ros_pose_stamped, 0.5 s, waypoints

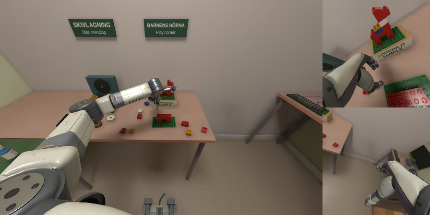R 400 -380 324, 0 0 -100, 100 0 0, 96, tips 15 -12 123, 21 106 124, 4 106 125, -13 107 122, -28 104 102. L 659 299 95, 0 0 -100, -82 -57 1, 44, tips 15 -18 124, 23 -76 125, 6 -76 125, -10 -40 66, -22 -39 59. Base. Head 23 39. Camera 128 34 555, 71 31 -63, 40 -92 0
right_pose: {position: {x: 0.4002, y: -0.3801, z: 0.3238}, orientation: {x: 0.707, y: 0.707, z: 0.000, w: 0.000}}
right_gripper: {position: 0.0960}
right_thumb: {thumb_x: 0.0149, thumb_y: -0.0120, thumb_z: 0.1231}
right_index: {index_x: 0.0211, index_y: 0.1056, index_z: 0.1242}
right_middle: {middle_x: 0.0039, middle_y: 0.1063, middle_z: 0.1253}
right_ring: {ring_x: -0.0125, ring_y: 0.1067, ring_z: 0.1216}
right_little: {little_x: -0.0281, little_y: 0.1044, little_z: 0.1022}
left_pose: {position: {x: 0.6592, y: 0.2988, z: 0.0950}, orientation: {x: 0.885, y: -0.465, z: -0.001, w: 0.003}}
left_gripper: {position: 0.0435}
left_thumb: {thumb_x: 0.0146, thumb_y: -0.0175, thumb_z: 0.1240}
left_index: {index_x: 0.0234, index_y: -0.0762, index_z: 0.1250}
left_middle: {middle_x: 0.0065, middle_y: -0.0758, middle_z: 0.1249}
left_ring: {ring_x: -0.0098, ring_y: -0.0403, ring_z: 0.0661}
left_little: {little_x: -0.0217, little_y: -0.0391, little_z: 0.0586}
base: {forward: 0.0000, left: 0.0000, turn_left: 0.000}
head: {pan: 0.407, tilt: 0.682}

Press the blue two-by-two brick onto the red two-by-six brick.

right_pose: {position: {x: 0.4005, y: -0.3802, z: 0.3235}, orientation: {x: 0.707, y: 0.707, z: 0.000, w: 0.000}}
left_pose: {position: {x: 0.7430, y: 0.4345, z: 0.0562}, orientation: {x: 0.958, y: -0.288, z: 0.002, w: -0.001}}
left_thumb: {thumb_x: 0.0145, thumb_y: -0.0177, thumb_z: 0.1239}
left_index: {index_x: 0.0234, index_y: -0.0756, index_z: 0.1250}
left_middle: {middle_x: 0.0065, middle_y: -0.0759, middle_z: 0.1248}
left_ring: {ring_x: -0.0098, ring_y: -0.0404, ring_z: 0.0656}
left_little: {little_x: -0.0216, little_y: -0.0392, little_z: 0.0593}
base: {forward: -0.0001, left: -0.0001, turn_left: 0.000}
